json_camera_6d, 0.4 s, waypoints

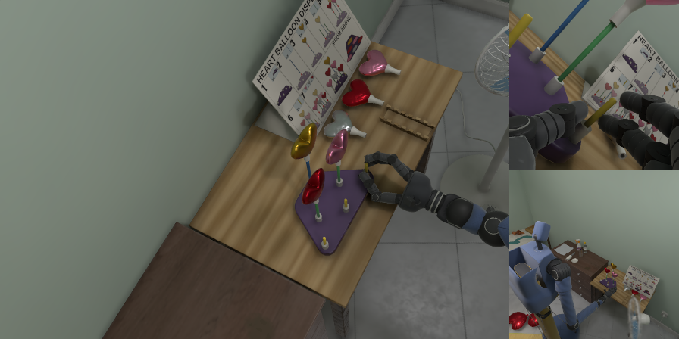R 312 5 1583, -84 -41 36, 28 -89 -37, 23, tips 0 -18 176, 15 38 178, -15 16 178. Base. Camera 1526, -16 -43 -89
{"arm": {"position": [0.312, 0.005, 1.583], "rotation": [-0.467, 0.208, -0.860, 0.281, -0.887, -0.368], "gripper": 0.023, "thumb": [0.000, -0.018, 0.176], "index": [0.015, 0.038, 0.178], "middle": [-0.015, 0.016, 0.178]}, "base": [0.000, 0.000, 0.000]}

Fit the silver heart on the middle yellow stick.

{"arm": {"position": [0.333, 0.010, 1.565], "rotation": [-0.521, 0.166, -0.837, 0.275, -0.896, -0.349], "gripper": 0.028, "thumb": [0.000, -0.026, 0.177], "index": [0.015, 0.024, 0.178], "middle": [-0.015, 0.024, 0.178]}, "base": [0.000, 0.000, 0.000]}
